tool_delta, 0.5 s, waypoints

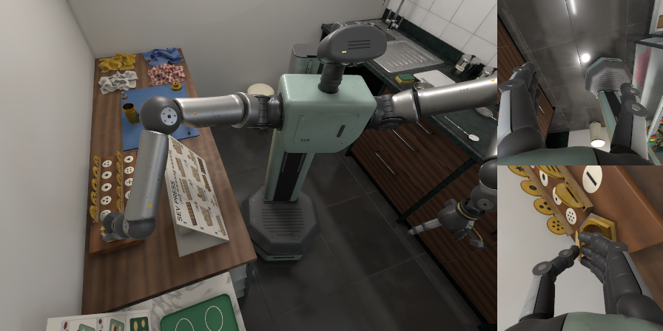R -449 816 354, -62 72 31, 65 69 -32, 0, tips 0 -9 145, 23 6 146, 0 7 147, -23 6 147. L 671 770 330, 0 100 0, -100 0 -4, 126, tips 0 76 145, 23 -74 147, 0 -74 147, -23 -74 147. Base. Camera 1706, 3 79 61, 100 -4 0

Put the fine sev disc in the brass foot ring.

R501508503499502494500t500508496i500496499m500495498r500497499 L500500500501500500500 B500500500
